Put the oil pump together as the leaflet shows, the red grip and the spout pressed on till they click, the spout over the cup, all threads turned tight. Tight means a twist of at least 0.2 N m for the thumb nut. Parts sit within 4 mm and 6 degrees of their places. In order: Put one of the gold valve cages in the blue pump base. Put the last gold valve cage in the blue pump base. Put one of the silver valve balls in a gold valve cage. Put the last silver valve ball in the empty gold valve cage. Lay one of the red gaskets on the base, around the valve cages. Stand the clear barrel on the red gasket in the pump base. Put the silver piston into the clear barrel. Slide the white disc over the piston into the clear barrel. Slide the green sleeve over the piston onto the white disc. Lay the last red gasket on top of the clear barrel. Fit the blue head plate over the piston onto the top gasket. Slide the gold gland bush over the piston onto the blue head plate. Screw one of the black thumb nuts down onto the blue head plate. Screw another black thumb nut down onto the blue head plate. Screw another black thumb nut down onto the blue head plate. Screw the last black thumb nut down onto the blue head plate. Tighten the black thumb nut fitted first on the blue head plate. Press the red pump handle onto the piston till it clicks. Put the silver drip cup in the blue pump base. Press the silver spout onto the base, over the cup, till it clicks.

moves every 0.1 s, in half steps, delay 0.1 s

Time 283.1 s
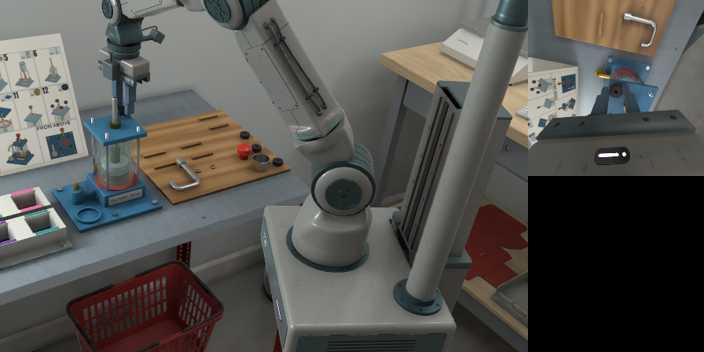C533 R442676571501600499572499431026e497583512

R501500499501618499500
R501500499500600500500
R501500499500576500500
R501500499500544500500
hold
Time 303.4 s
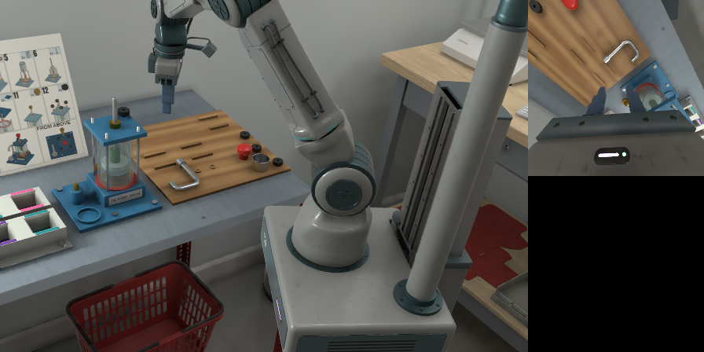C533 R466679586501600500506500400037e500582514

R573538543500432500500
R571536544500432500500
R571536544501432501500
R571538544501432501500
R571538544500432500500
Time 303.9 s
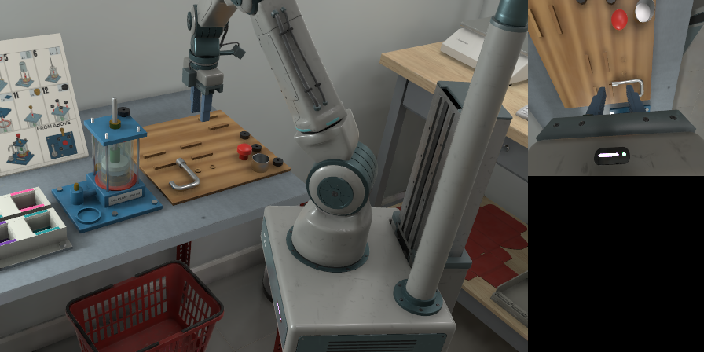C533 R484689597501600500560499420037e506581527

R571538544501432499500
R571536544501430499500
R571536544500430500500
R571536544500432500500
R571538544500432500500
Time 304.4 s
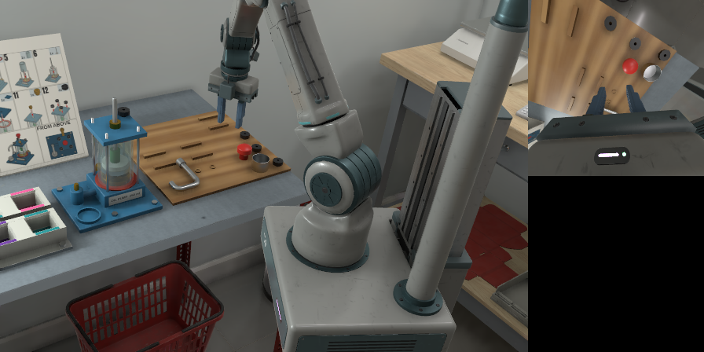C533 R502698608501600500595499468037e513583541

R567538540500438500500
R560540536500446500500
R546538528500462500500
R530530518500478500500
R516518510501490499500
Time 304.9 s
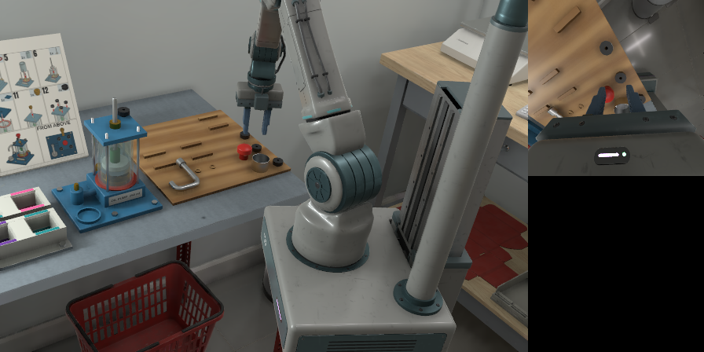C533 R518708618501600499599500517037e521587555

R506508506
R501502501
hold
hold
hold
R497510500
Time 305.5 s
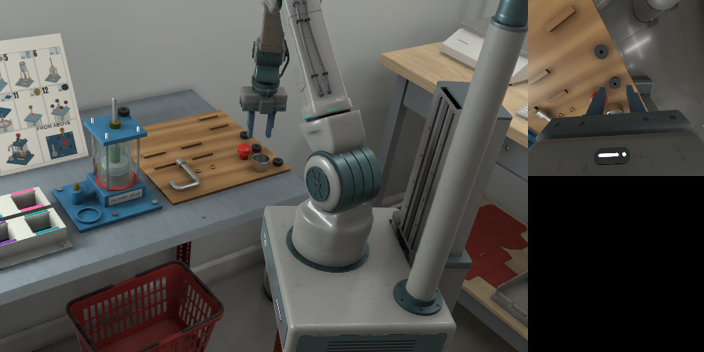C533 R520711619501600500598499521037e521589557

R497524500
R497536500
R500540500
R500534500
R500524500
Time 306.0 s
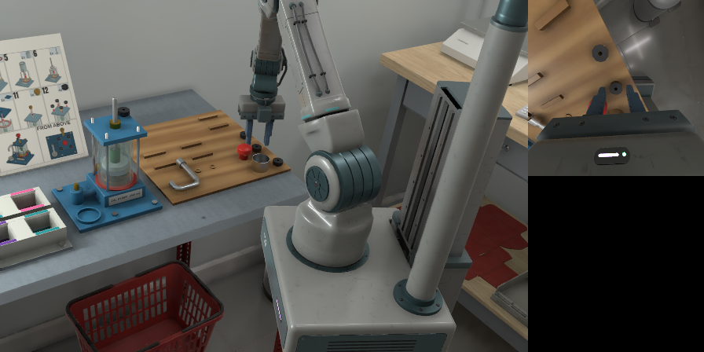C533 R519718619501600500598499521037e520592560

hold
R500502500
hold
R500500500500500500483
hold
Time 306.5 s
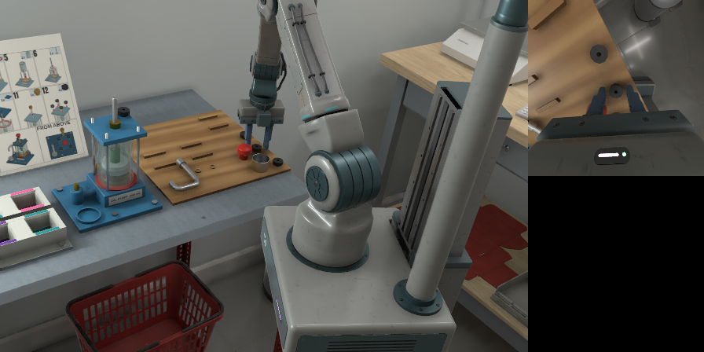C533 R519720619501600500598499521036e520594562

hold
hold
R500500500500500500494
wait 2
R500484500
R499466499500498500500
R491448492501490501500
R481442482500476500500
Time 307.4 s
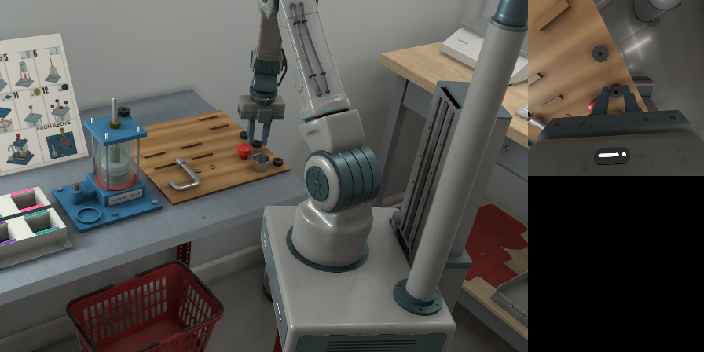C533 R519716619501600500598499522026e520592561

R464446468500456500500
R451452455499440499500
R444456448500432500500
R444456448500428500500
R444458448499428501500
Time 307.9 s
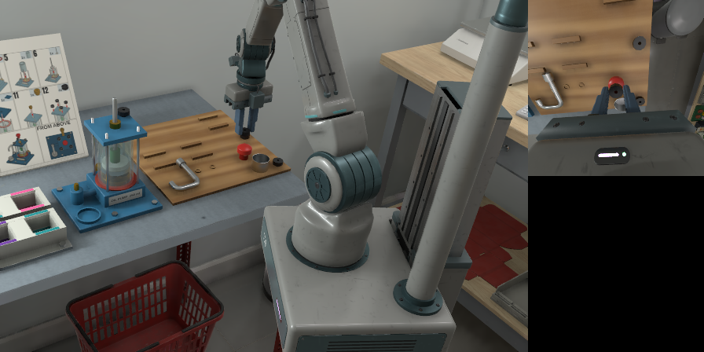C533 R509703610501600501579499562026e522583549

R443458450497428500500
R441458448500430500500
R441458448500430500500
R444458448500428500500
R443458450500428500500
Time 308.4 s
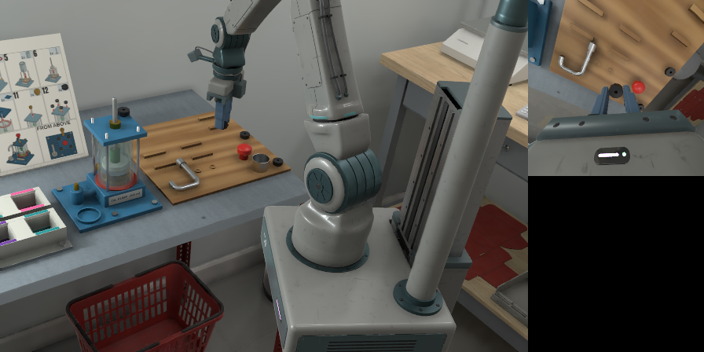C533 R494692597501600500527500596026e526576539

R443458450500428500500
R443458447500430500500
R444458448500430500500
R444458448500428500500
R443456450500428500500
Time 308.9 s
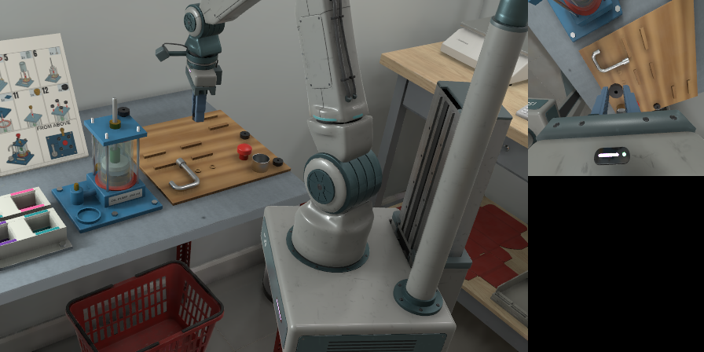C533 R482683585501600501472500596026e528572531

R443458450500428500500
R443458450500430500500
R444458448499430499500
R443458450499430499500
R443458450499428501500
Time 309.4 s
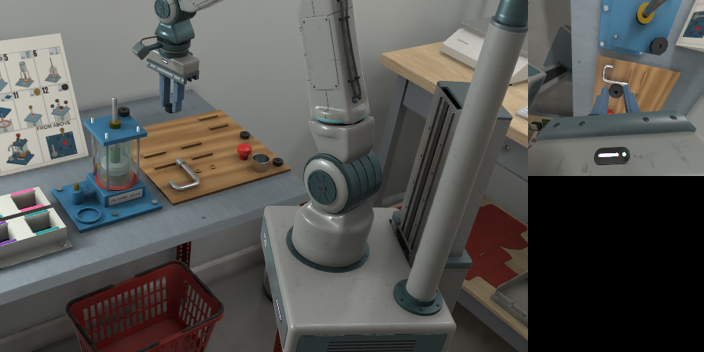C533 R466671571501600501417500556026e529571526

R443458450499428501500
R444456448500428500500
R443458447500428500500
R443460447500428500500
R443460450500430500500
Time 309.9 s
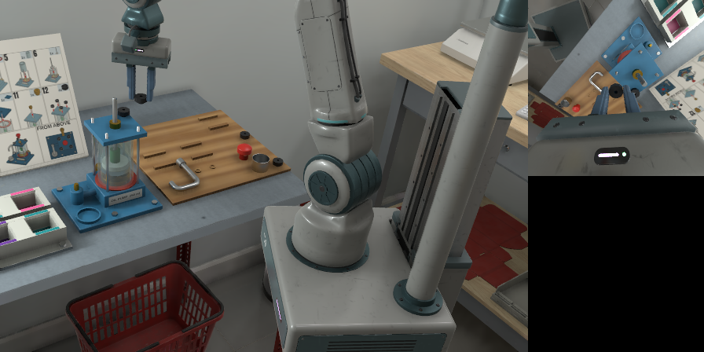C533 R451660559501600500400501496026e527571524

R444462451500430500500
R450484454499436501500
R457512461499446501500
R470548473500464500500
R481568485500480500500
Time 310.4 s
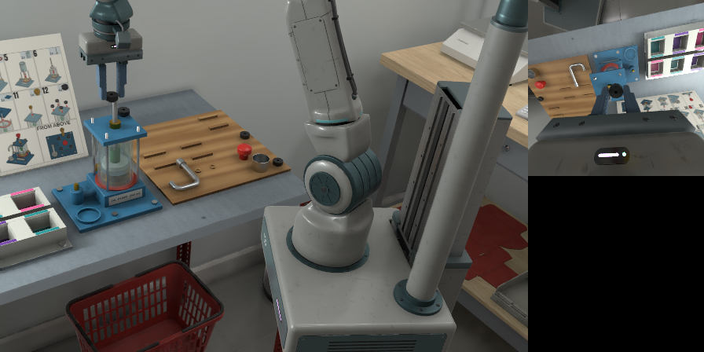C533 R439657548500600500416500445026e521573524

R494566494500492500500
R499544499
R500520500
hold
hold
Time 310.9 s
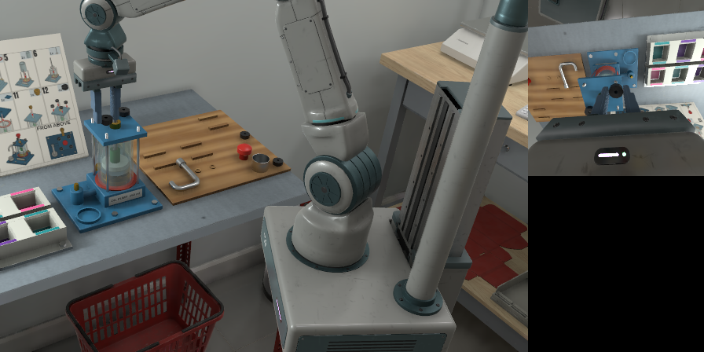C533 R437668546501600500420501440026e516576527

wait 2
R500512500
R501526501
R501532501
R500526500
R501522499
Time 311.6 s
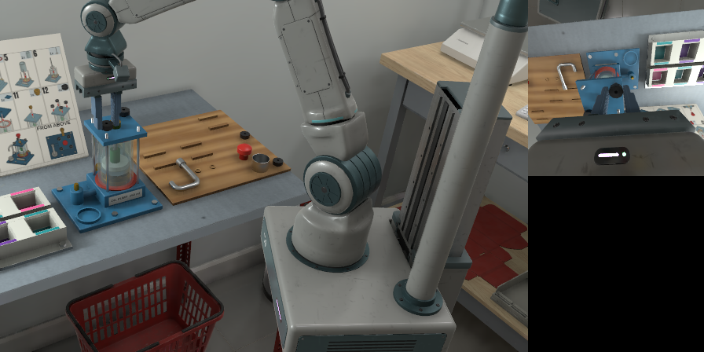C533 R437672546501600500420501441026e515576528

R501518499500504500500
R500512500500526500500
R500504500500556500500
R500504500500590500500
R500504500500614500500
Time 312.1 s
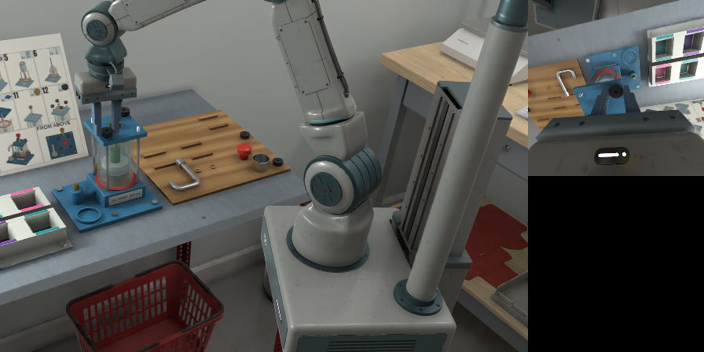C533 R437676546500600500411500455026e514577527

R500504500500626500500
R501504501500630500500
R501504501500630500500
R500504503500630500500
R500504503500630500500
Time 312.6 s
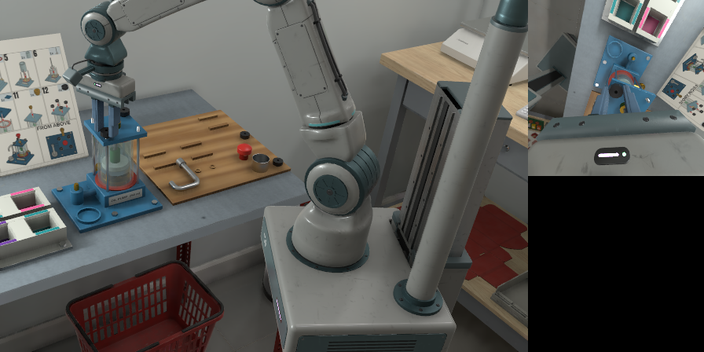C533 R437676546500600501411500545026e512576522

R500504503500630500500
R501504504500630500500
R501504504500630500500
R501504504500632500500
R503504503500632500500
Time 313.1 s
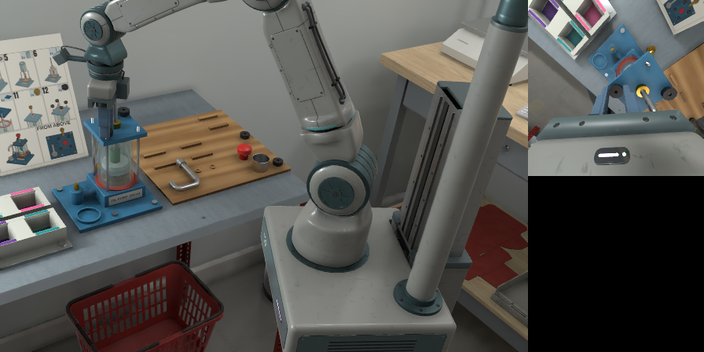C533 R437676546500600501511499599026e510576516

R503504503500630500500
R503504503500630500500
R503504503500630500500
R503504503499630501500
R503504503499630501500e493504485
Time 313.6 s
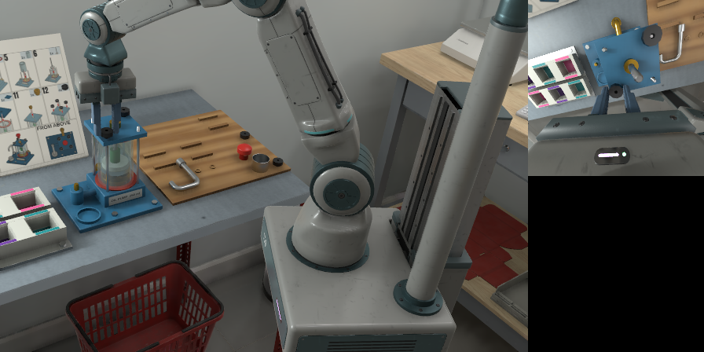C533 R437676546501600501590499544026e507577511

R503502503500630500500
R503502503500630500500
R503502503500630500500
R503502503500632500500
R503502503499628499500
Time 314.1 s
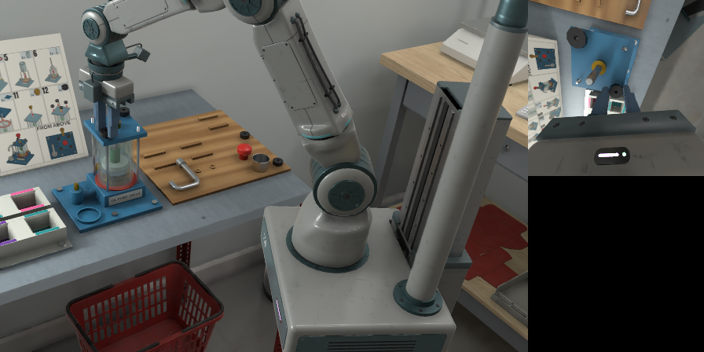C533 R438676546500600500572500431026e505578505

R501502501499608499500
R501502501500582500500
R501502501500548500500
hold
hold
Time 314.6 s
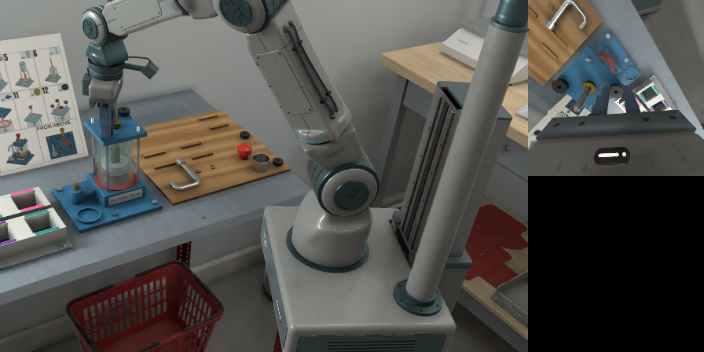C533 R438676546500600500500500400026e503579500

hold
R501502501501476499510
R501502501501446499507
R501502501500412500500
R500500500500390500500
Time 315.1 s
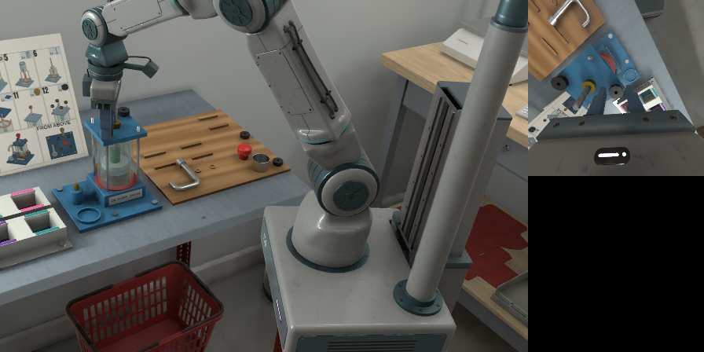C533 R438676546500600501509501400036e503579501

R500500500500380500500
R500502500500378500500
R500502500500378500500
R500500500500376500500
R500500500500376500500
